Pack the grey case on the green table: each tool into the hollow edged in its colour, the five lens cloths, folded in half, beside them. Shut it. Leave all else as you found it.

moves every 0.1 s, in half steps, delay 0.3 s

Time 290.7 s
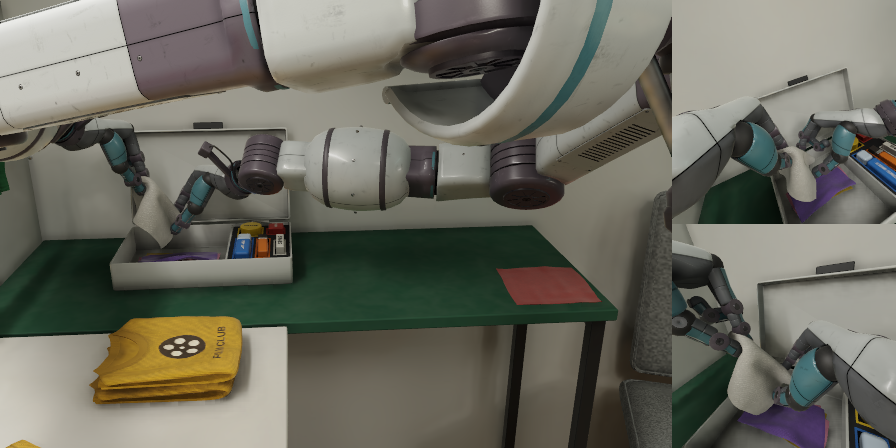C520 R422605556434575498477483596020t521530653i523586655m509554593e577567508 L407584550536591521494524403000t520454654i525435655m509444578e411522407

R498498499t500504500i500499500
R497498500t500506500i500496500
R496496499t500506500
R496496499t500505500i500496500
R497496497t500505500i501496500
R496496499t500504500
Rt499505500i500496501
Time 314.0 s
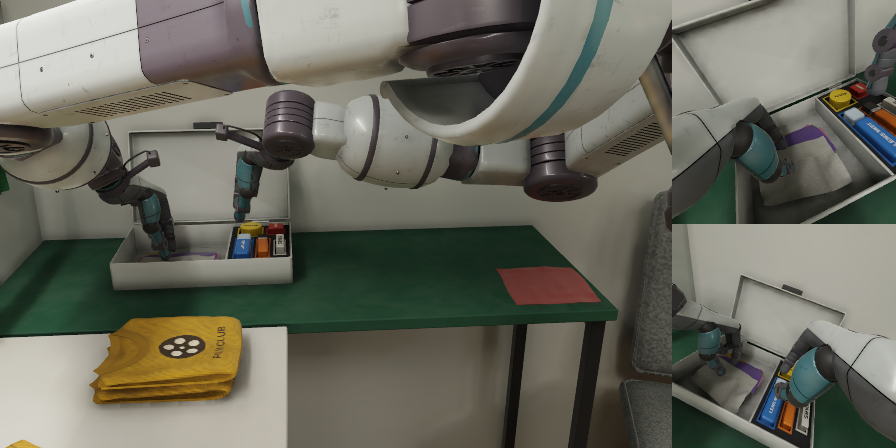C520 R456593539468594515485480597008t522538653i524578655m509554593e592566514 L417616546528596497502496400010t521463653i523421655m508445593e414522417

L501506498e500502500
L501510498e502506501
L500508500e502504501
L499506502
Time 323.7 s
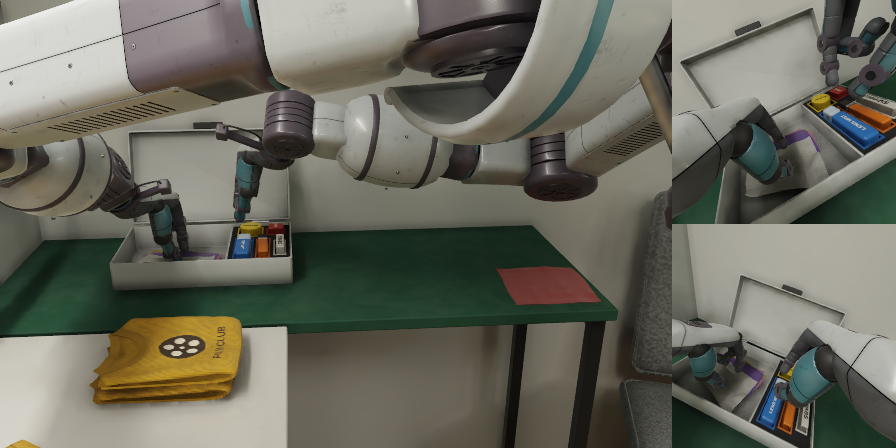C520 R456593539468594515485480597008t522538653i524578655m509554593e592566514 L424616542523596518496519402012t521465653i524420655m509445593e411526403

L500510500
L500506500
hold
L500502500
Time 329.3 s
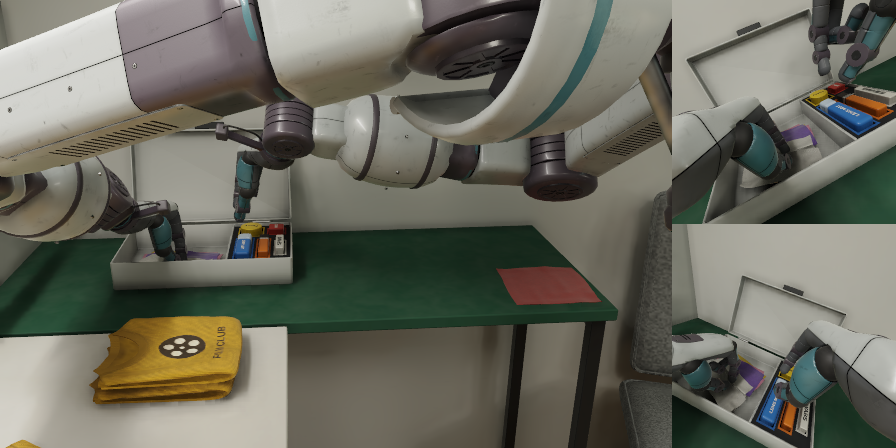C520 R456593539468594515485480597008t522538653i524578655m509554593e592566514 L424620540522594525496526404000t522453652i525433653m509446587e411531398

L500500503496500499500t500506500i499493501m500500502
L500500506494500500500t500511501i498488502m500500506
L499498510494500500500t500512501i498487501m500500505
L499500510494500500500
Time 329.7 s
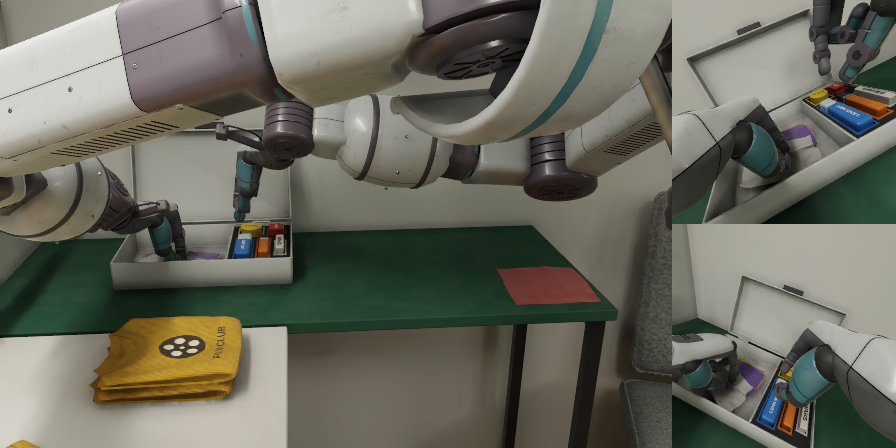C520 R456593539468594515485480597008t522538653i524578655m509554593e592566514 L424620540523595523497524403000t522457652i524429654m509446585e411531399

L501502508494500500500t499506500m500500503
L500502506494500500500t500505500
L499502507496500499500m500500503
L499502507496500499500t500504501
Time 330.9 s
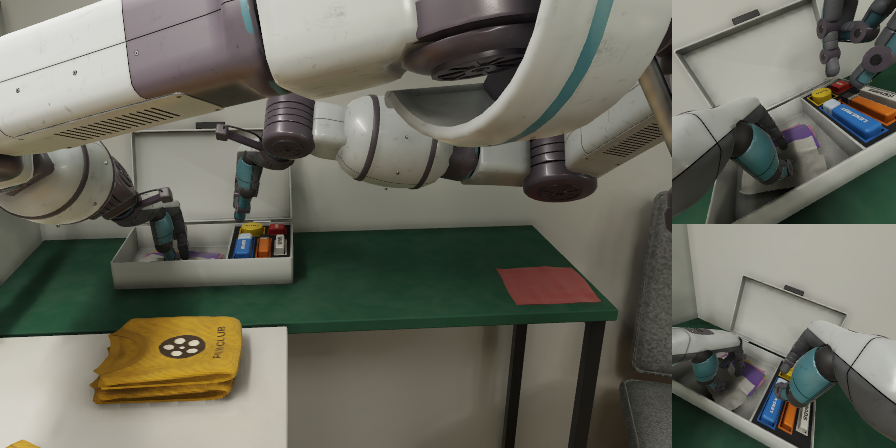C520 R456593539468594515485479597008t522538653i524578655m509554593e592566514 L424620543523596517497518402006t522462652i524424654m509447589e411527405

Lm500499499
Lm500499501
Li500499501m500499502
L500498500497500500500m500500503
L501492498493500499500m500500503
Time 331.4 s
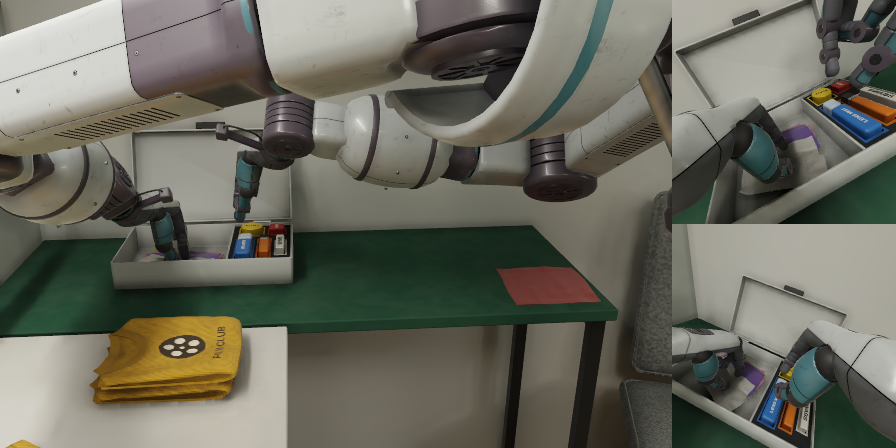C520 R456593539468594515485480597008t522538653i524578655m509554593e592566514 L424620543523596517497518402007t522462653i524423654m509446586e411527405

L503486500488500498500
L503482503486500498500t499502500i499497500m500500503
L504484501482500500500t499504500i499495500
L506486500480500499500m500500503
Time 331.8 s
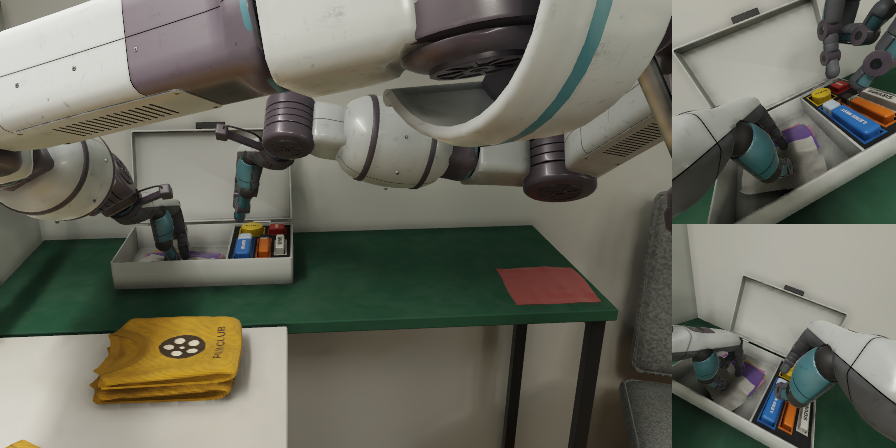C520 R456593539468594515485480597008t522538653i524578655m509554593e592567514 L424618543524596513497514401008t522462653i524422655m509446589e411525407

L510490498477500499500
L514494499477500499500t500501500
L516494500477500499500
L515496497477500499500
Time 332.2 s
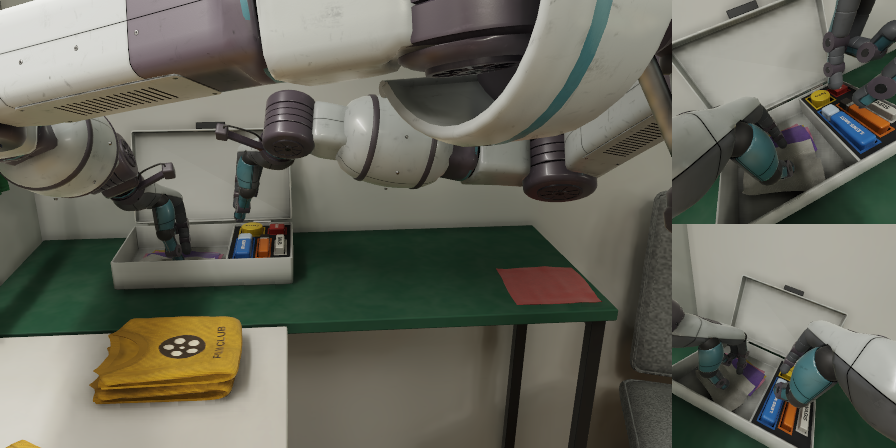C520 R456593539468594515485480597008t522538653i524578655m509554593e592566514 L426616542525597497497498400014t521466653i523417655m509446592e412519412

L515498497477502499500e513480540
L511498499477500499500
L512502502483500499500
L508512499490500499500
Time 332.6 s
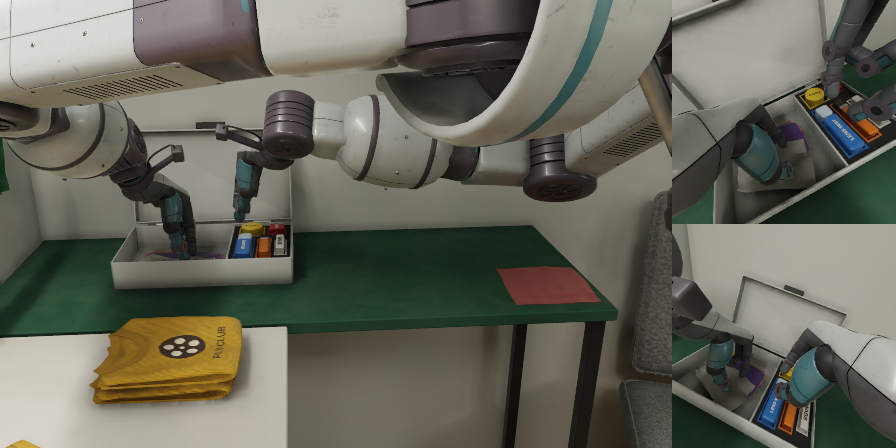C520 R456593539468594515485480597008t522538653i524578655m509554593e592566514 L429615541525595484497484401014t521466653i523417655m509446593e414515419

L505516497
L498512499
L498508499
hold
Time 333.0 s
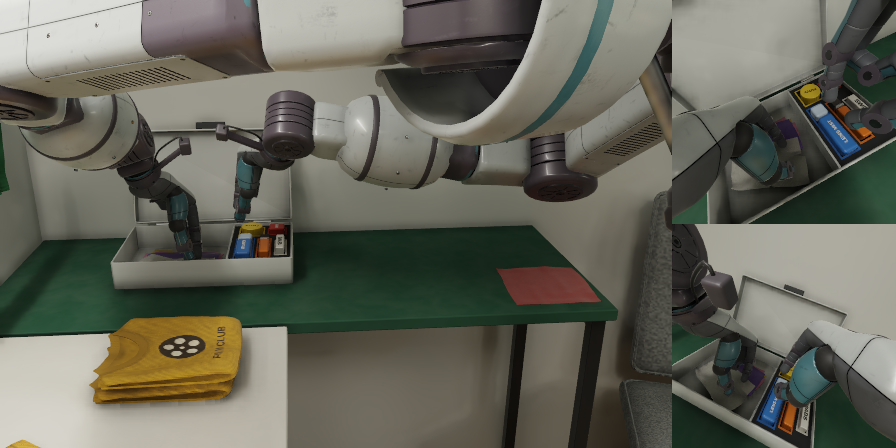C520 R456593539468594515485480597008t522538653i524578655m509554593e592566514 L431617540526594476497476403014t521466653i523417655m509446593e416515424

R500500500 L500502503
L499500507
L501502511
L500500516
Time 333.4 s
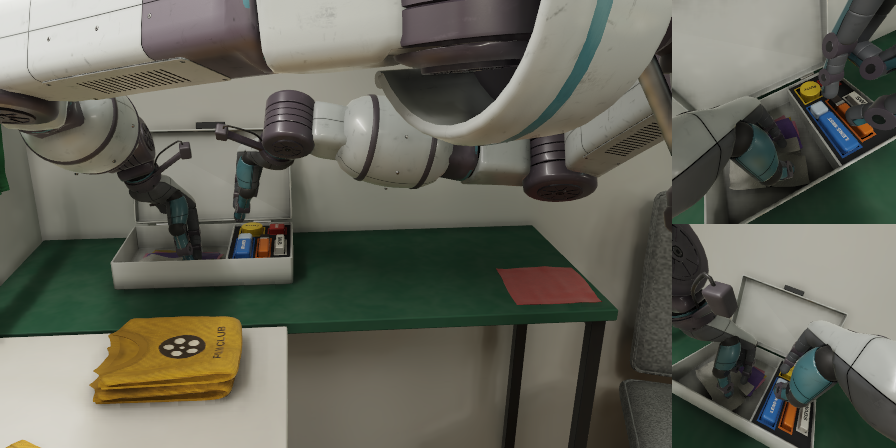C520 R456593539468594515485480597008t522538653i524578655m509554593e592566514 L431617541526594476497476403014t521466653i523417655m509446593e416516424

L500500516
L499500517
L499500517
L499500517
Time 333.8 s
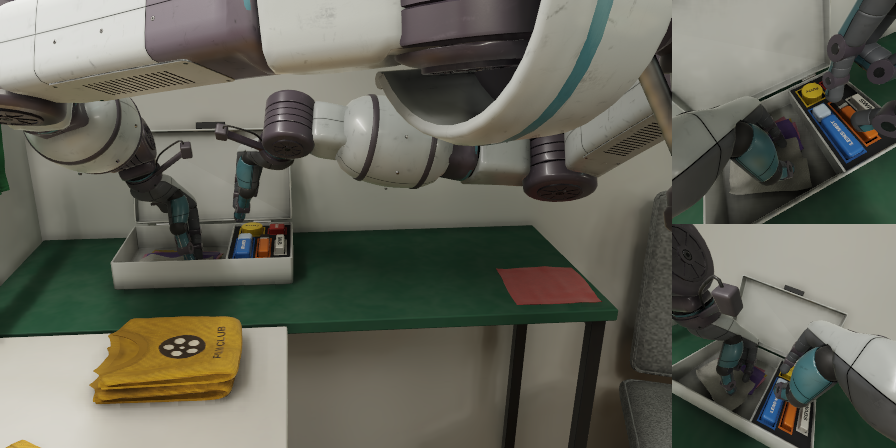C520 R456593539468594515485480597008t522538653i524578655m509554593e592566514 L431617543526594476497476403014t521466653i523417655m509446593e417517426

L499500517
L500502516
L500502516
L499500517
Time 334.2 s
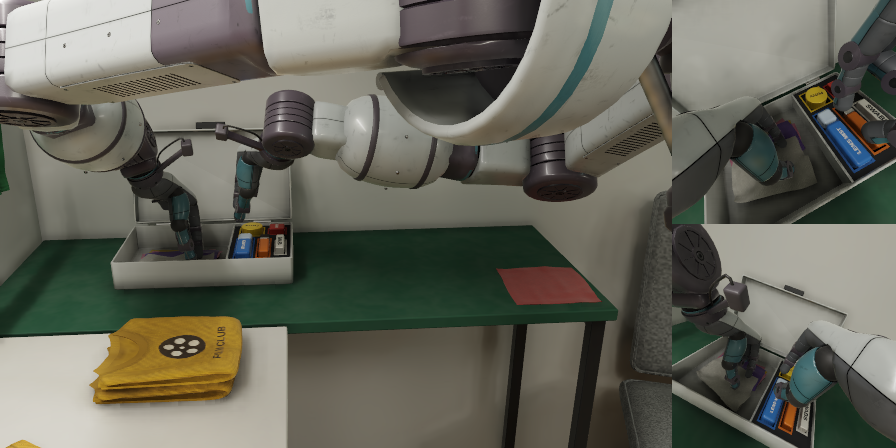C520 R456593539468594515485480597008t522538653i524578655m509554593e592566514 L430617547526594476496476403014t521466653i523417655m509446593e419518430

L500500516
L498500512e508496515
Le504494511
L497500503
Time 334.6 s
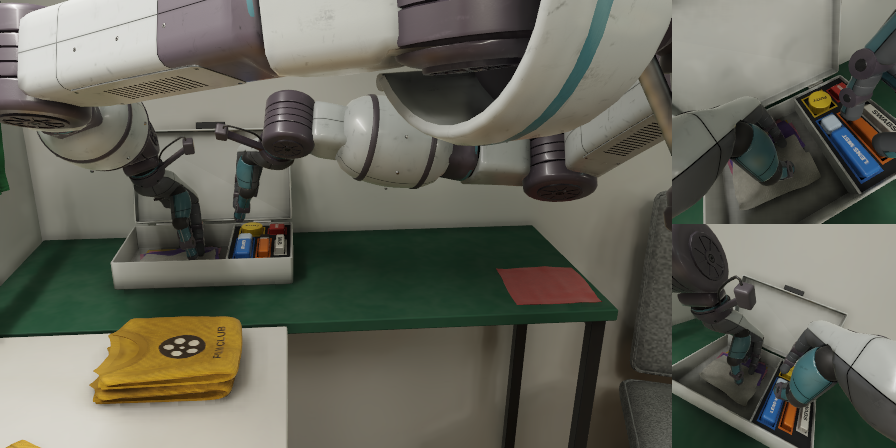C520 R456593539468594515485480597008t522538653i524578655m509554593e592566514 L430618550526594476496476403014t521466653i523417655m509446593e421519433

L500504500
hold
hold
hold
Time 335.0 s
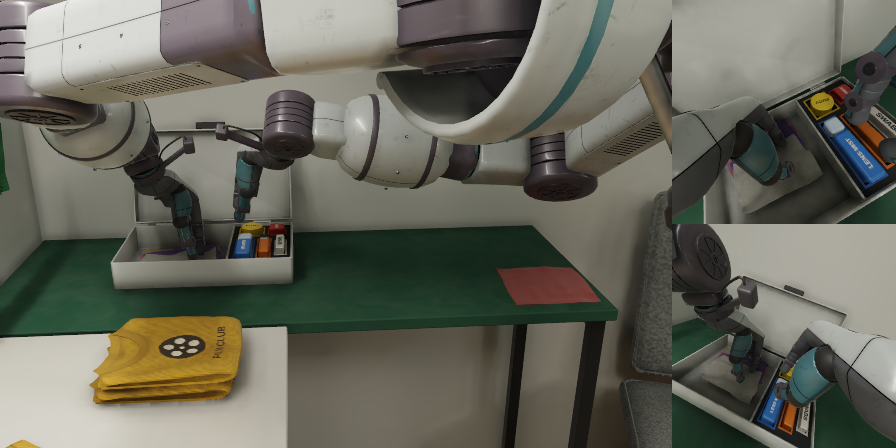C520 R456593539468594515485480597008t522538653i524578655m509554593e592566514 L430618551526594476497476403014t521466653i523417655m509446593e422519434

L500496500t500502500i499498500
L500490500
L498484499i500499500
L495484496
L492486494507500498500
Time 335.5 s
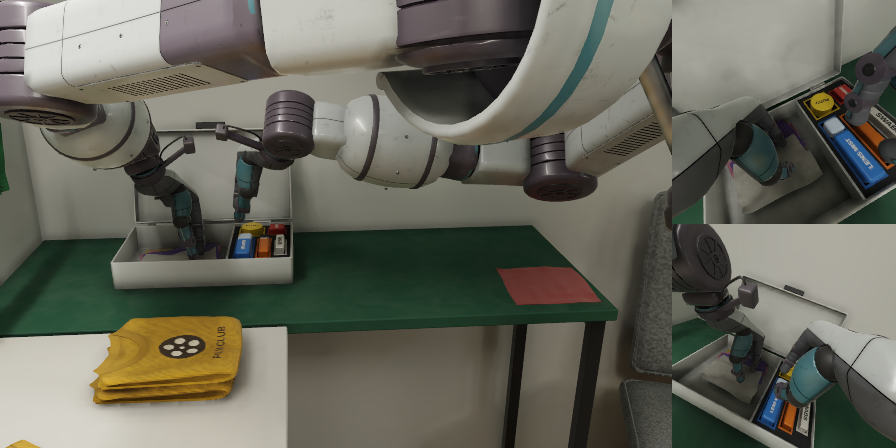C520 R456593539468594515485480597008t522538653i524578655m509554593e592566514 L430617551526594476497476403016t521468653i523416655m509446593e422518434

L489492491514500496500
L485498487518500494500
L482500487521500494500
L483504486522500492500
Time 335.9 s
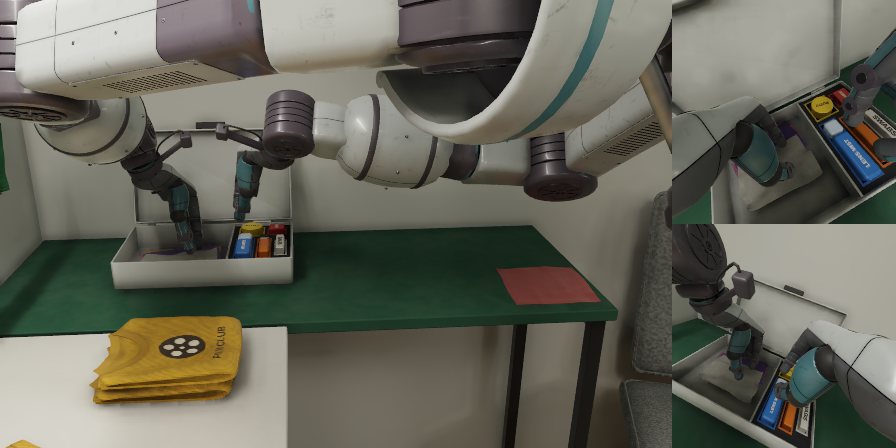C520 R456593539468594515485480597008t522538653i524578655m509554593e592566514 L428614550527594482496482402017t521468653i523416655m509446593e419518430

L483502486522500492500
L483502486522500492500
L483502489522498492500
L485504487521498494500
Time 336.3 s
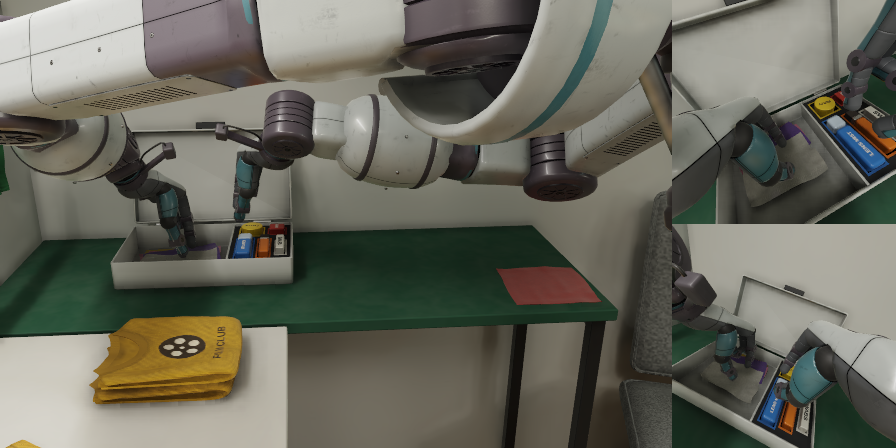C520 R456593539468594515485480597008t522538653i524578655m509554593e592566514 L425614548532595496495498400017t521468653i523416655m509446593e415523420

L486504488519500493500
L485508490515500494500
L489516491511500496500
L495518496
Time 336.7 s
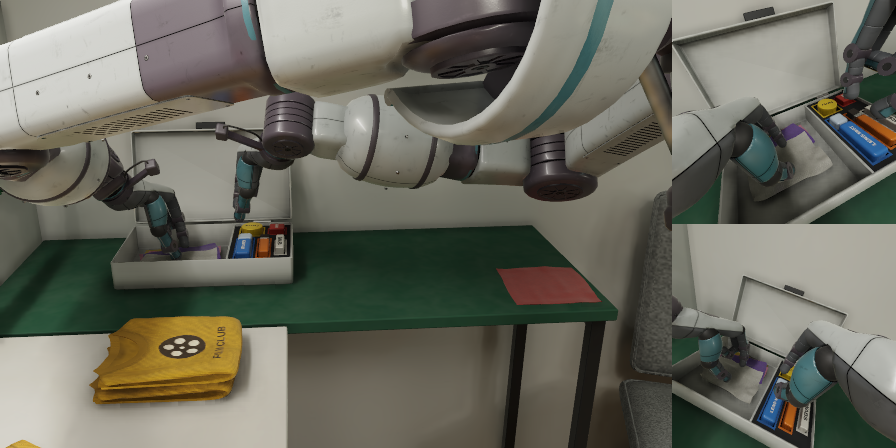C520 R456593539468594515485480597008t522538653i524578655m509554593e592566514 L422615546535593509496511401017t521468653i523416655m509446593e414529410

L498522499e503508503
L502516501e502502507
L502512501e502504504
L500506500
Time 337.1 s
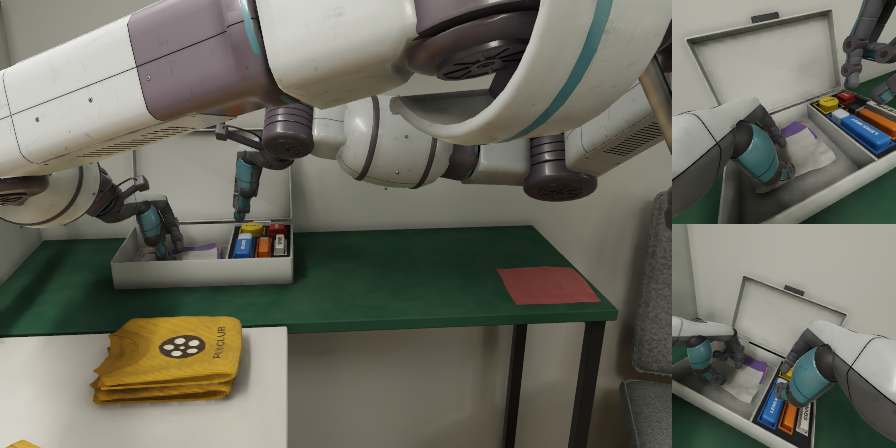C520 R456593539468594515485480597008t522538653i524578655m509554593e592566514 L421619545537592513496516401017t521468653i523416655m509446593e414534408

hold
hold
hold
hold
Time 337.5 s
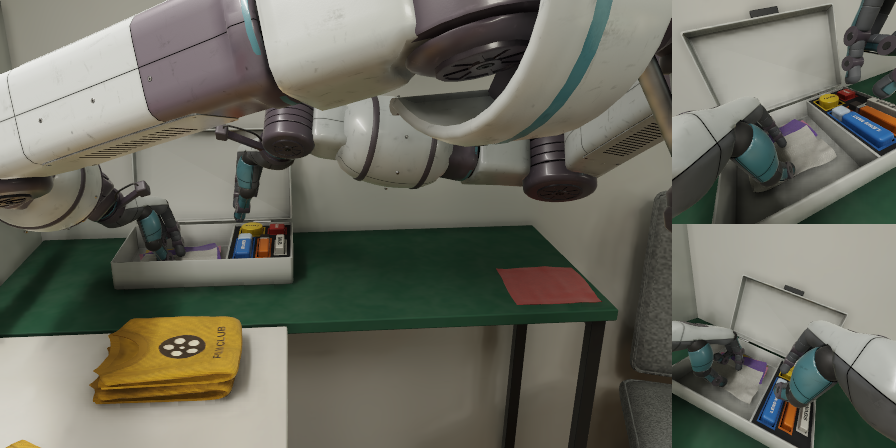C520 R456593539468594515485480597008t522538653i524578655m509554593e592566514 L421620545537592513496516401017t521468653i523416655m509446593e415534409

Lt500501501
Lt500502501
hold
hold
hold
Lt499503500
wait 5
L500502497t499498500i500503500
L501502496503500500500t499495500i500506500
L500502494504500501500
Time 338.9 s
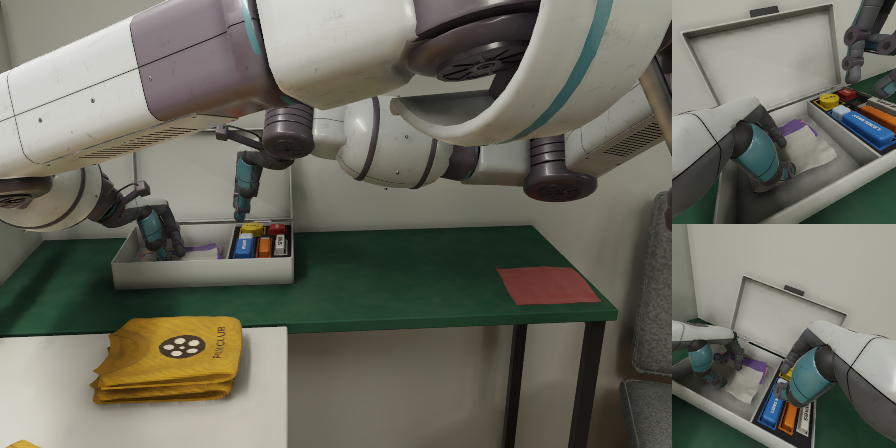C520 R456593539468594515485480597008t522538653i524578655m509554593e592566514 L421620545537592513496515401017t522468653i523416655m509446593e415534409

L500502494504500501500t500496500i501504500
L500502494504500501500t499499500
L500500494504500498500t500496499i501506499m500500499
L500500494504500498500t500493498i501509497m500501496
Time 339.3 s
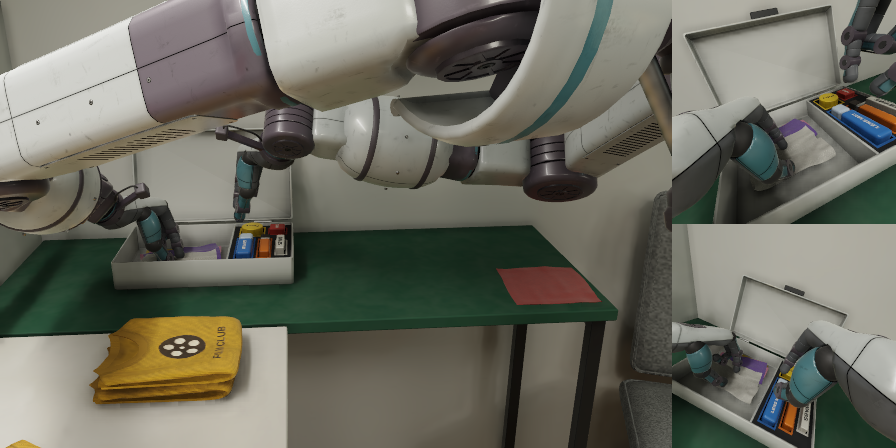C520 R456593539468594515485480597008t522538653i524578655m509554593e592566514 L421620544536592515496517402009t522463653i523422655m509446593e414535407

L501500496504500501500i501508498
Lt500498500i500502500m500500496
Lt499503501i499497501m500500496
L500500500t499503501i499498501m500500496
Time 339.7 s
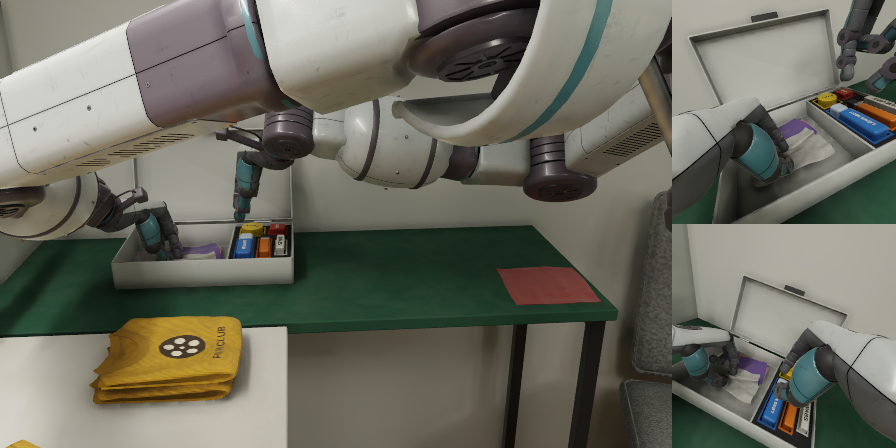C520 R456593539468594515485480597008t522538653i524578655m509554593e592566514 L421620543536592518496520402000t522456651i525430653m509447589e414536404

Lt500501500m500499497
Li500501500
Lt500499500m500499500
L500500500501500498500
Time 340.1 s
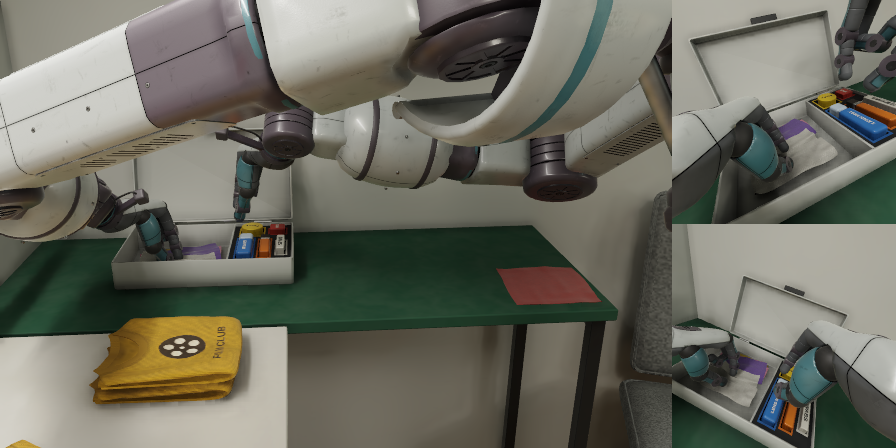C520 R456593539468594515485480597008t522538653i524578655m509554593e592566514 L421620543536592518496521402001t522458652i524428654m509445584e414536404

L501502498507500498500
L501502496513500500500t500499500
L501502493512500502500i500501500
L498500493510500501500t500498500i500502500
L500502494510500501500t500499500i500501500m500500499
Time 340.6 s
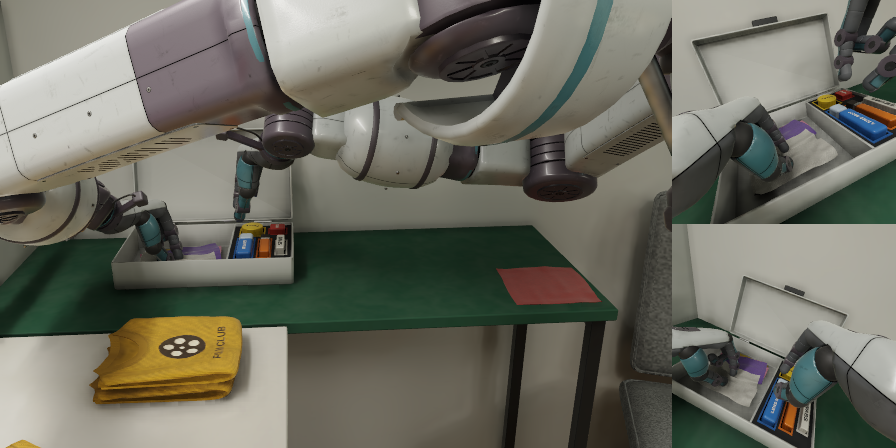C520 R456593539468594515485480597008t522538653i524578655m509554593e592566514 L421620543536590523496526403000t522457652i524429654m509445585e414539402

L500502494510500501500i500501500
L502502494510500501500i500501500
L501500496510500501500
L500502497m500500501
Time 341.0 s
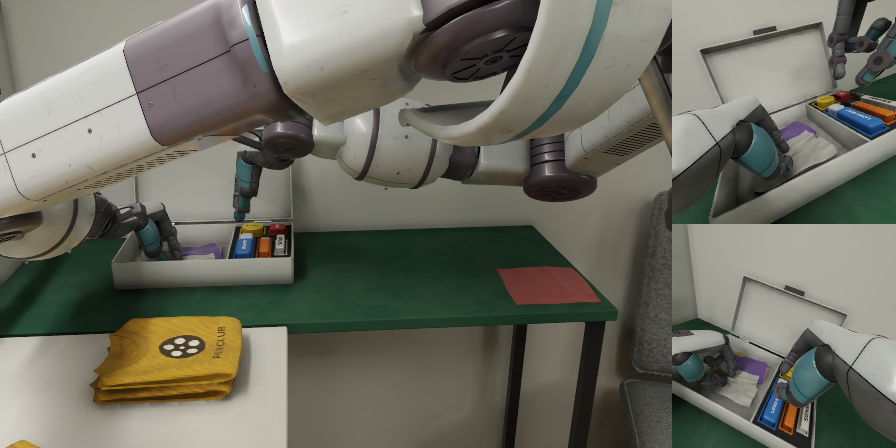C520 R456593539468594515485480597008t522538653i524578655m509554593e592566514 L421620542535589529496532405000t522456652i524430654m509445584e415542398

hold
Lt500499500
hold
Li500501500
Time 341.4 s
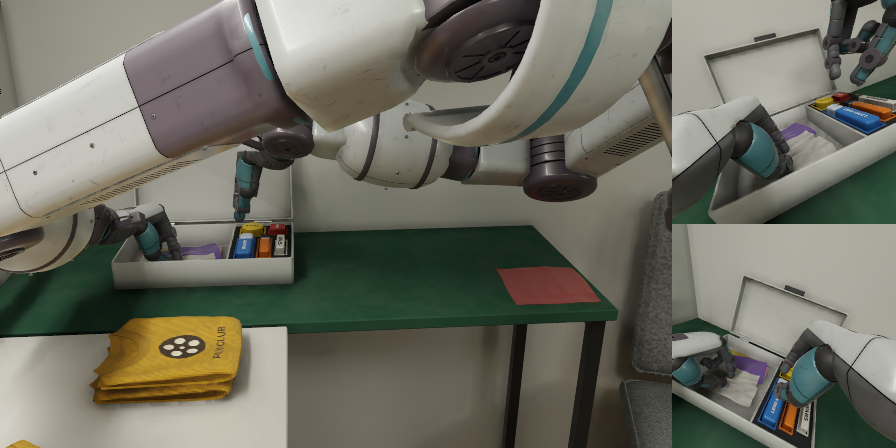C520 R456593539468594515485480597008t522538653i524578655m509554593e592566514 L421620541535588532496536407000t522456652i525431654m509445585e415545395

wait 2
Li500501500
L500498500
hold
L500496500
Lt500499500
L500498500
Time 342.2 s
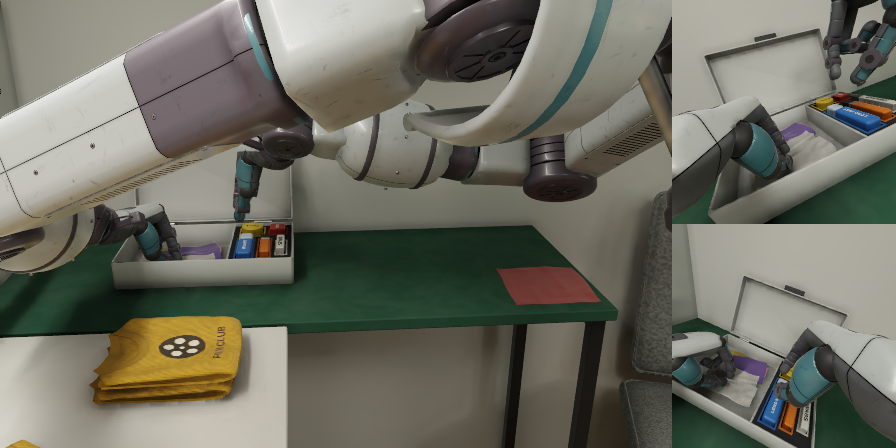C520 R456593539468594515485480597008t522538653i524578655m509554593e592566514 L421620541535588532496536407000t522455652i525432654m509445585e415545395

hold
Li500501500
hold
L500496500
L500492500497500500500
L499490502496500499500
L499490502
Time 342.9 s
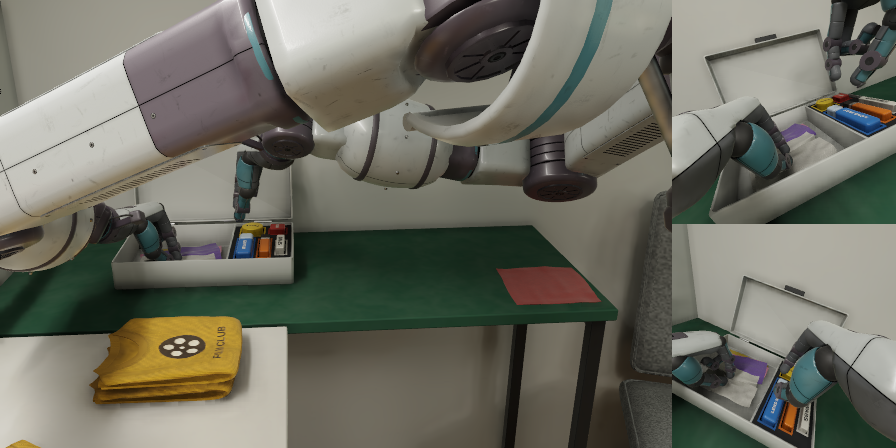C520 R456593539468594515485480597008t522538653i524578655m509554593e592566514 L421619541535588532496536407000t522454652i525433654m509445585e415544395

L498494499497500500500
L497492500497500500500
L499490502496500499500
L500490500
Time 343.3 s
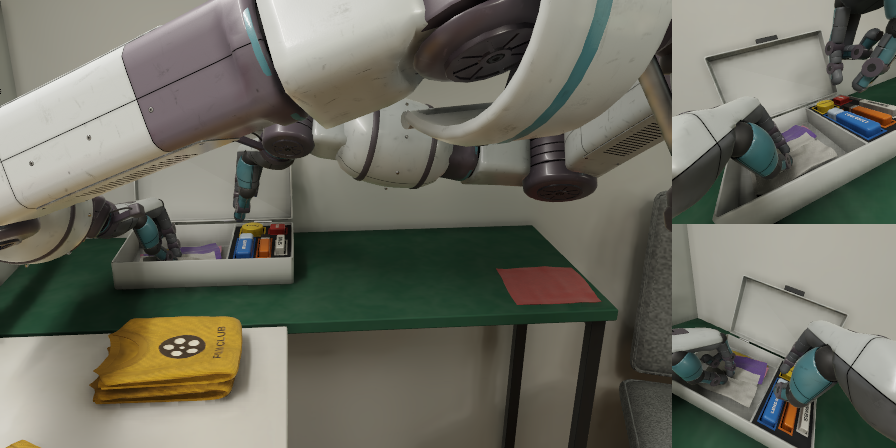C520 R456593539468594515485480597008t522538653i524578655m509554593e592566514 L421617541535589530496533406000t522454652i525433654m509445585e414542396

L500490500497500500500
L499492502497500500500
L499492502497500500500
L500492500497500500500e495480506
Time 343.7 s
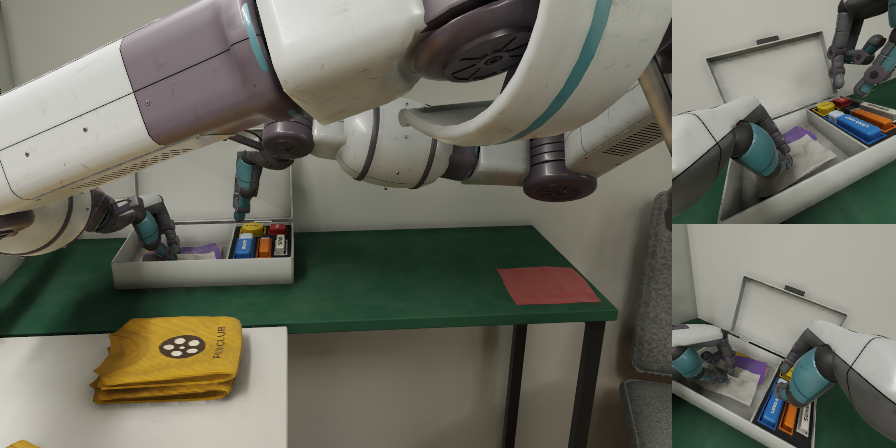C520 R456593539468594515485480597008t522538653i524578655m509554593e592566514 L420615541536589528496531405000t522454652i525433654m509445585e413540396

L500494500497500500500e496482505
hold
hold
hold
